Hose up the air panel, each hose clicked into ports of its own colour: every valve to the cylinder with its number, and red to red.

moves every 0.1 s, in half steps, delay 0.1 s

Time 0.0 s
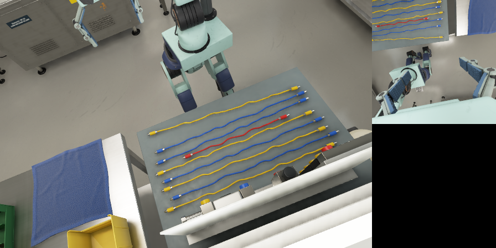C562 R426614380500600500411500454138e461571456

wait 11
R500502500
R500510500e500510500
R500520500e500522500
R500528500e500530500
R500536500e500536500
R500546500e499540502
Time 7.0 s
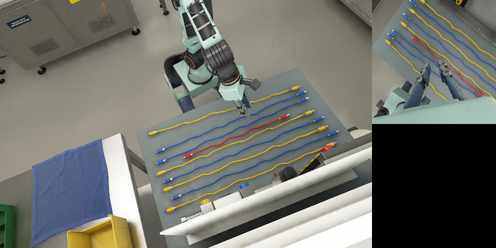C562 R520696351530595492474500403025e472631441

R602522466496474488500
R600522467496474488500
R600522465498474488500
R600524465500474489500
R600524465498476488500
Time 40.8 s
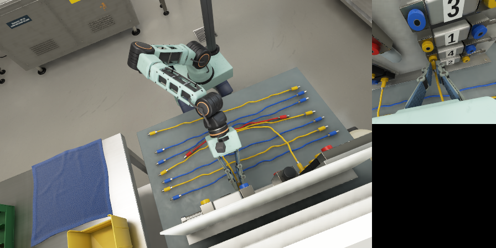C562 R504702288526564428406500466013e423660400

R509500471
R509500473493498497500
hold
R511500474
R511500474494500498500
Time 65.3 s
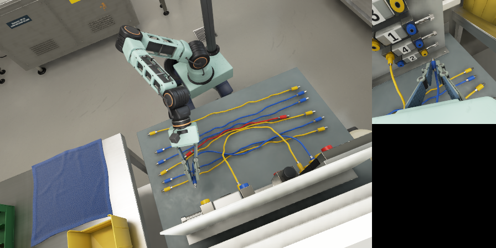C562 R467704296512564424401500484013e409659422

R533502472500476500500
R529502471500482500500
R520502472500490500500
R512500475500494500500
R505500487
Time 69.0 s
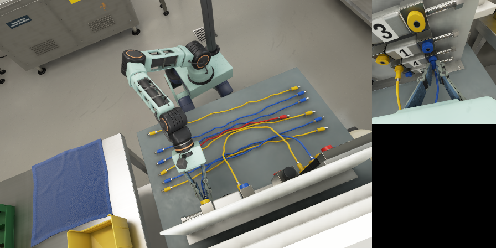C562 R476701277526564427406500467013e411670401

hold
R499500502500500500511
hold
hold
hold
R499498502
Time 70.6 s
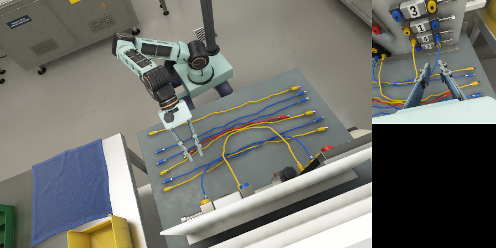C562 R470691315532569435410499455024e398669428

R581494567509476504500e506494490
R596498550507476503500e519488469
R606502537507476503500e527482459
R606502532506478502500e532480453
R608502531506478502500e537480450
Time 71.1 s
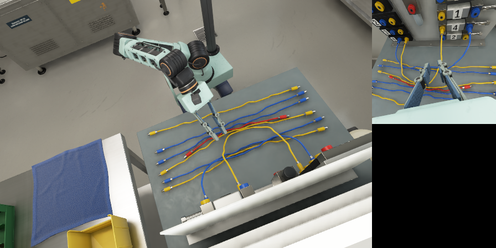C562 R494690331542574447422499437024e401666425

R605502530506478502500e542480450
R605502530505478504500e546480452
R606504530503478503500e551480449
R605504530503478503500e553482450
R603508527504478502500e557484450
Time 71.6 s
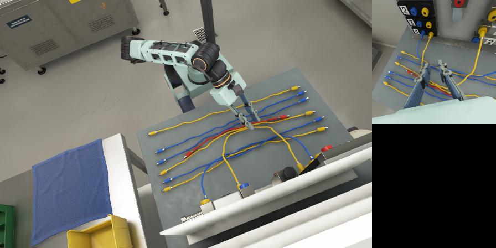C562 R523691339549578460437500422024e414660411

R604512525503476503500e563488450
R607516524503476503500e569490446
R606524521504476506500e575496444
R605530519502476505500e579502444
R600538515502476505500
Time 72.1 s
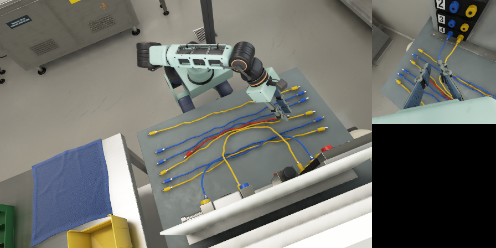C562 R552696346552582475456500410024e433657396

R599544512502474505500
R588548506503476503500
R579550502501480503500
R568550502501482503500
R554546500499486502500e547534465
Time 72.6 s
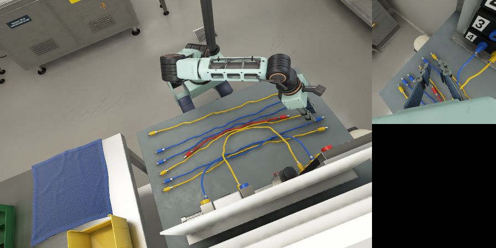C562 R577708349552585488477501403024e455661383

R534540496500490500500e528528473
R519534497500494500500e514520482
R509520499e506512491
R503508499498498499500e501504498
hold
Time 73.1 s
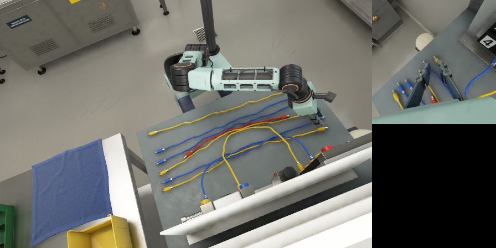C562 R584716348552585492484501401024e463668376

R500500500500500500500
R500500500
R501502498499496497500
R502506496499490493500
R503512493500486489500
R506514491499480487500
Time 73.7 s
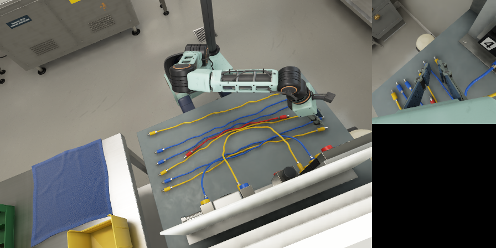C562 R585717348554584493488500401024e462669375

R506518490500476483500
R507520488501474481500
R507520488500474483500
R508522490500476483500
R506524491502480484500e492548482
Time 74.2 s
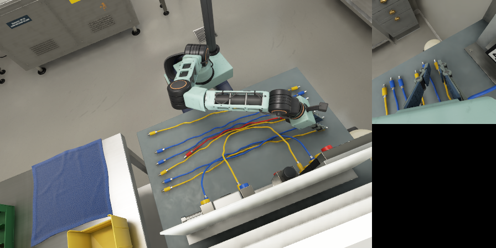C562 R586722345566575507510500400024e457685367

R503526493504482484500e491532490
R503526497503488488500e492524493
R503526497501494492500e491518496
R500520500500498494500e489508500
R498516499502500496500e491502501
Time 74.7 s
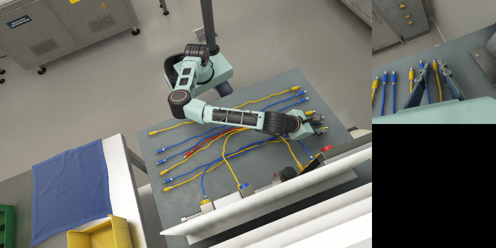C562 R587729343573566518524500403024e455694364

R500508500e495496502
R500504500e497498501
hold
hold
R500502500500500500475
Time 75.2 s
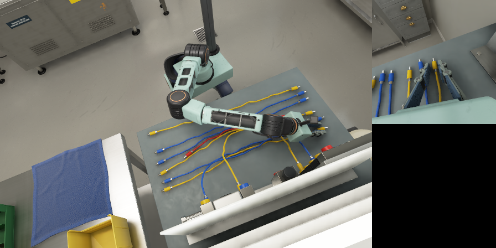C562 R587731343575564518524500403024e454694364

hold
hold
hold
hold
hold
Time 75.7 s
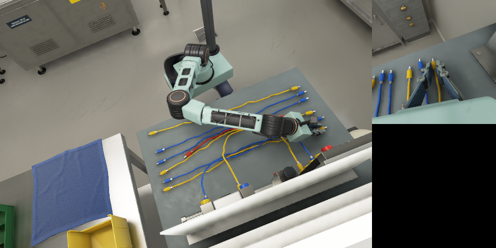C562 R587731343575564518524500403013e454695364

hold
hold
R500486500e504480506
R497468501502502501500e503460514
R490450503500510500500
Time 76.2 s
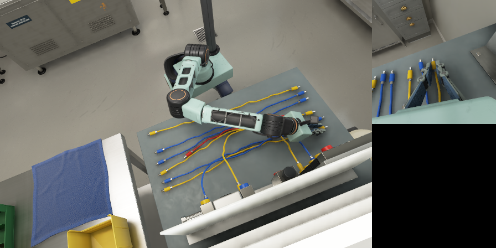C562 R587729343575564518523500403013e454693364

R481446505500520500500
R471450508500528500500
R466460510500532500500
R463470511500534500500
R465476512500534500500
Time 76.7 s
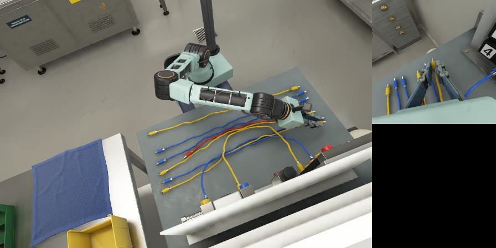C562 R580716345577564500500500400013e445675375

R463476511500536500500
R465478512499534502500
R465478512501534503500
R465478512502536501500
R464478509500536500500
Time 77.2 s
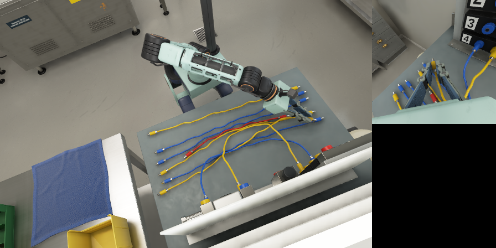C562 R570710348572564475466501406013e441652399

R467478508499536502500
R468478504499536502500
R470480501500536500500
R471484492500534500500
R472486484500536500500
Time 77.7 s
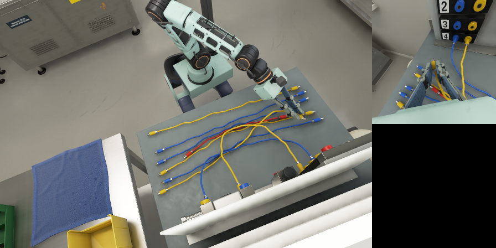C562 R561705349559564451436501423013e450635430

R476488473500536500500
R480490459499536502500
R488496439499534502500
R495502422500534500500
R497504417500532500500
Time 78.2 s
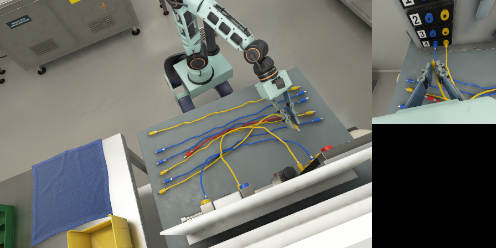C562 R556703338539565435414500448013e466631442

R499502422498526499500
R503500434498518499500
R507500447498512499500
R508498460
R507500473498502499500
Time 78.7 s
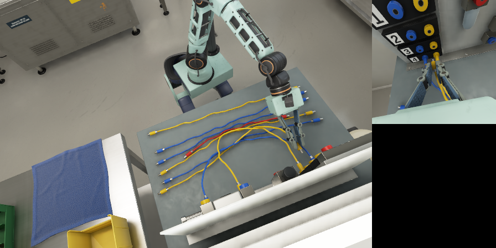C562 R557704319526565429406500466013e491634440

R503498486
hold
R500498500
hold
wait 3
R498496484500502500500
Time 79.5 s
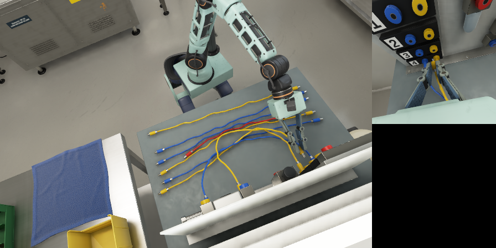C562 R558704317526564428406500466013e494635439

R493492469
R498494469
R503496476
R505500483
R505500487
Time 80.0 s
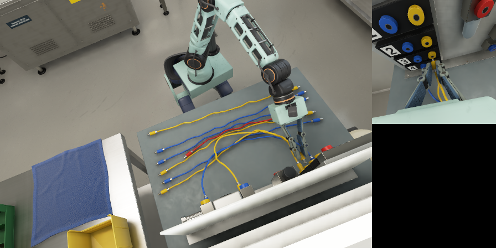C562 R557703311525565428406500467013e496636435

R503498486498500499500
R504498484
R505498483496500498500
R506498479
R507498477494502498500
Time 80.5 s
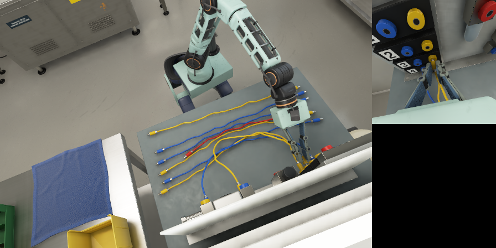C562 R558703307526564428406500467013e498637433

R508498471
R509498467492500499500
R508496464
R506496470493500497500
hold
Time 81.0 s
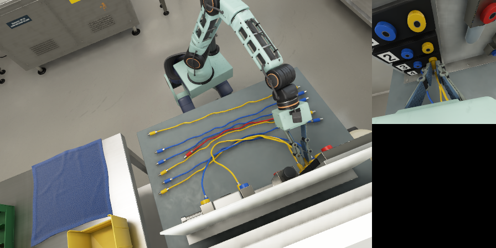C562 R559703306525564427405500468013e500638431

hold
R506498481494500498500
R502498490496500498500
R501500498498498499500
R499500502500498500500
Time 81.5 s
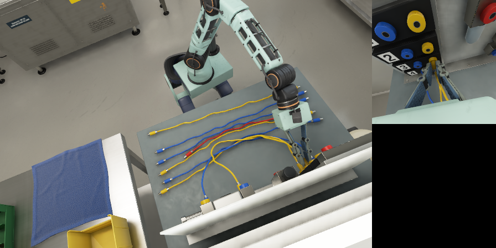C562 R559703306525564427405500468013e500638431

R498500504
hold
R500500504502500501500
hold
hold
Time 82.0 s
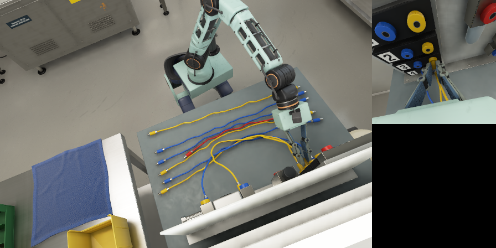C562 R559703306525564428406500467013e499638432

R500500500500500500500
hold
hold
hold
R499500502500500500512
hold
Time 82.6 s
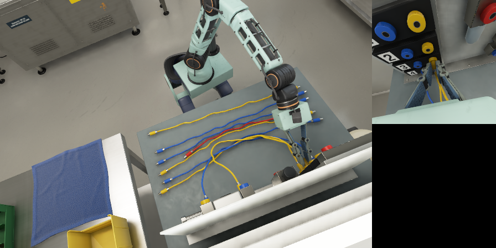C562 R559703306525564427406500467013e499638432

hold
hold
R500498500
R496492516
R489482537502500501500
R478474558502502501500
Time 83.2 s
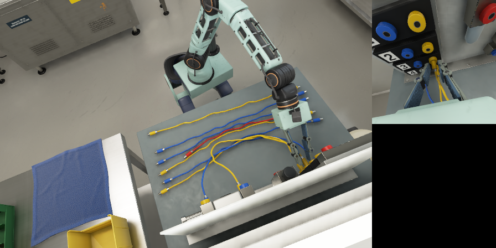C562 R559703307525564428406500467025e498637433

R470474574504506502500
R461476586506510502500
R453480593506512502500
R444482590506516502500
R434482581508520501500
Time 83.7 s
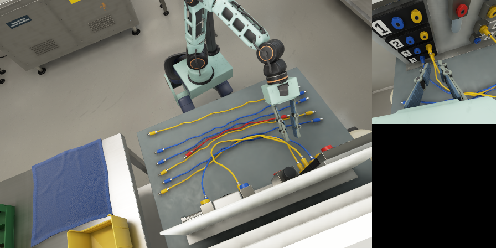C562 R550696328521567428404500472025e478631443

R418482559508526501500
R403486536508530501500
R398494506508532501500e451508497
R393498482507532503500e472504499
R396502469508532501500e490502503
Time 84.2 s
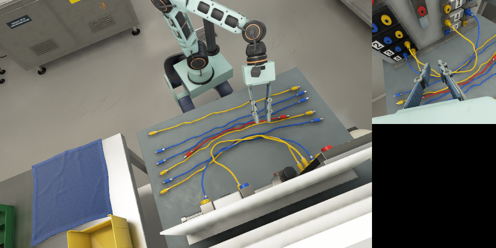C562 R527692341503571430400501496025e453633441

R397502460508532501500e503500503
R401504457506530500500e510498502
R399504457506530500500e516496502
R398504459506530500500e526494500
R401504457504530500500e536494497
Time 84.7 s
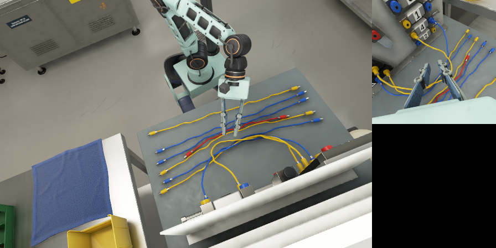C562 R499693331484576437403500525025e453633442

R401506456505530498500
R404510454505530498500
R407512453504532500500
R410512450504532500500e650516462
R412518445503532497500e620530428
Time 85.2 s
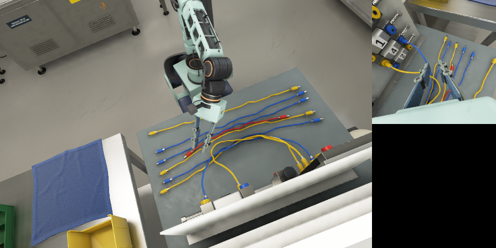C562 R471695318469580448414500551025e475631440

R412530440504532495500
R424538439503530497500
R429546436503530497500
R435548441503528497500
R441546448502526496500
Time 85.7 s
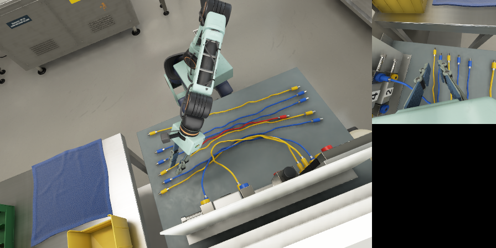C562 R449703302458583464434499575025e497643413

R451544456502522496500
R458544466501520498500
R472538478498514499500
R484532487497508501500
R493520495
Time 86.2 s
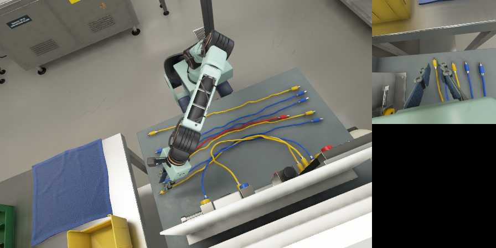C562 R436716291454585475451499587025e495656392

R496508498500502500500
hold
hold
R501508498496500505500
R501516498493500512500
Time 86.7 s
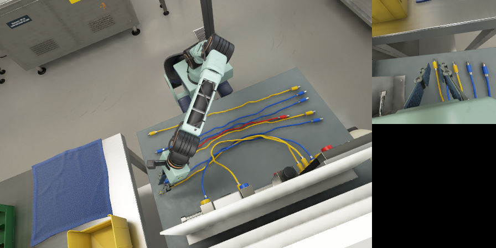C562 R435718290453585475452499588025e495657391

R499526497490502520500
R497530497486502523500
R499534497486502523500
R501534498489502521500
R501534498491502518500
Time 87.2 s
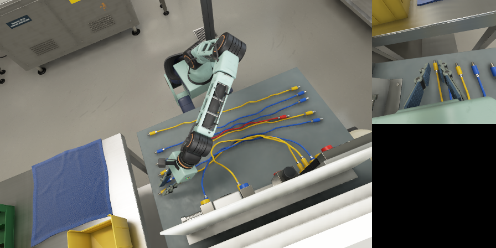C562 R434725290440573468454500589025e507661393

R500528500493502512500
R500520500497500507500
R503514499498500504500
R499508502
hold
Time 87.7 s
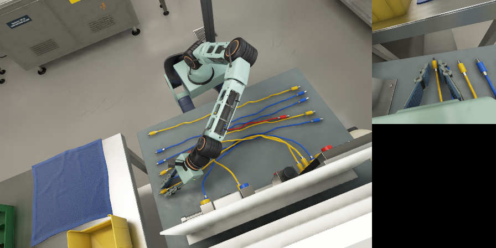C562 R434732289432564465454500589025e516668393

hold
R500504500500500500475
hold
hold
hold
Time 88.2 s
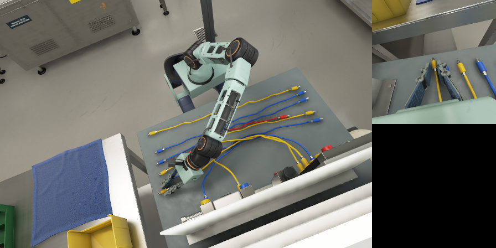C562 R434732290432564465454501589014e516668393

hold
hold
hold
hold
R501484498
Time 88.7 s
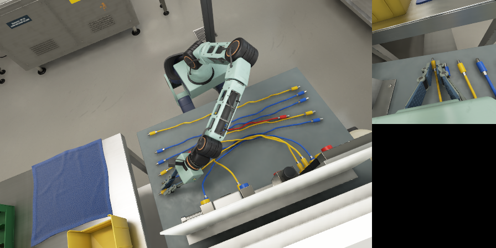C562 R434732290432564465454501589013e516668393

R503464499500498500500
R509442506500490500500
R516430509502480501500
R521430513502472501500
R527438513500466500500
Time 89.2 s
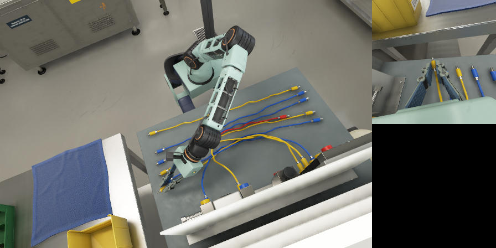C562 R437719291436564458445500583013e513660399

R529444514500464500500
R529448514501462498500
R529450514501462498500
R529450514500464500500
R529450514500464500500
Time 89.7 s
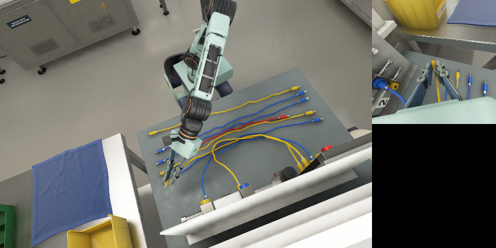C562 R445704295455564438419500559013e501642419

R527450513500462500500
R527450513500462500500
R528450511500462500500
R530454510503464499500
R531454508501464498500
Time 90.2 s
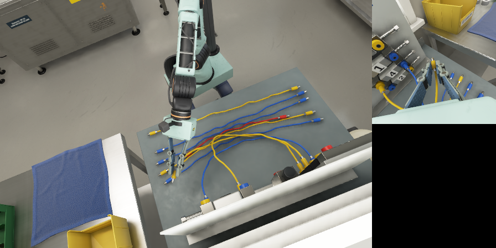C562 R453690298480564426404500526013e477632436

R535458504500462500500
R534462501500462500500
R539468494500462500500
R541474489500462500500
R544482481500464500500
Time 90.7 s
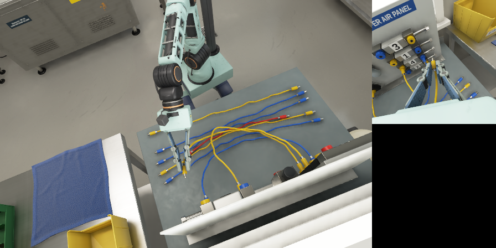C562 R463679298507565424400500492013e469631439

R542486476498468499500
R537492472497474501500
R534494469499480502500
R525496471500488500500
R514498476
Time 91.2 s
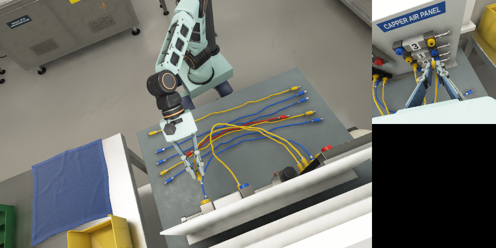C562 R473676291525565428405500468013e478634428

R505498487
hold
R500500500
R500500500
hold
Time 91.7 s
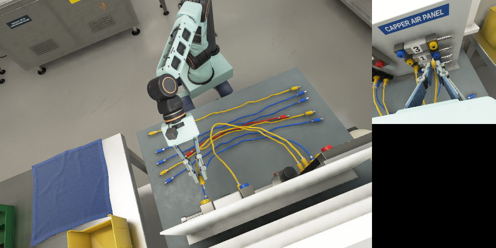C562 R474676288526564428406500467013e480635424

R500500500500498500500
hold
hold
hold
hold
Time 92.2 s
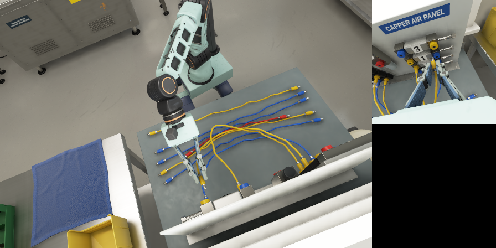C562 R474676288526564428406500466013e480635423

hold
hold
R494486478
R491476458
R498486458500500500500
R505494472
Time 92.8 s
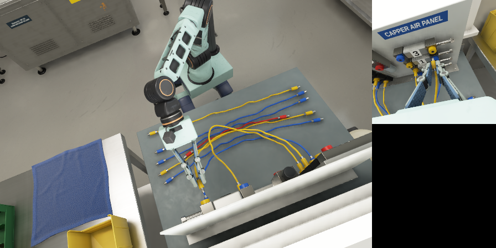C562 R473674284526565428406500466013e482637417

R507498483
R505500487
R505498487498500499500
R506500485
R509502482496500498500
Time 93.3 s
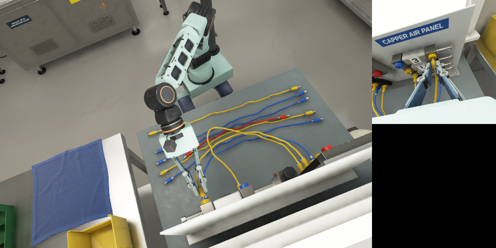C562 R474673279526564428406500466013e483640412

R514502477
R516502476496500498500
R518502471
R521504470494498500500
R521504470492498499500
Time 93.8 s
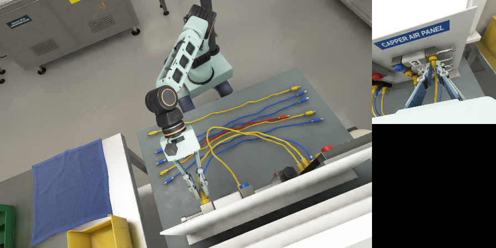C562 R475673276526564428406500466013e483641409

hold
R521504470
hold
hold
R513502479496498498500
R507502488498500499500
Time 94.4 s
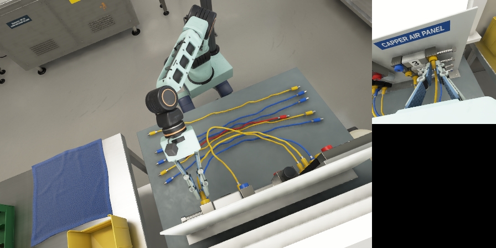C562 R475673276526564428406500466013e484641409

R502500496498500499500
R497500501500500500500
R497500503
hold
hold
R500500500
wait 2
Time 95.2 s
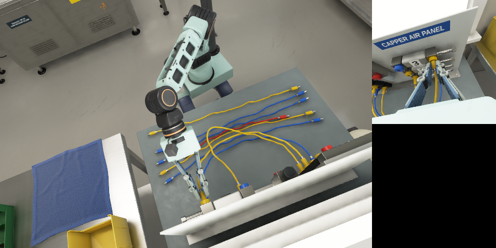C562 R475673276526564428406500466013e483641410

hold
R497500501500500500511
hold
hold
hold
R499496508
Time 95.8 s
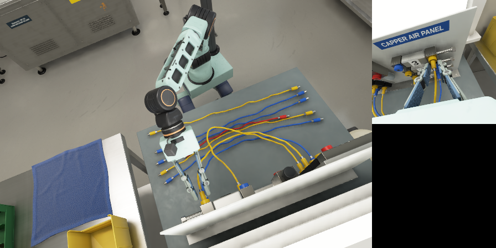C562 R475673276526564428406500466024e483641410

R490486524
R483478547
R478478571502496501500
R475480587506490502500
R473486597506488502500
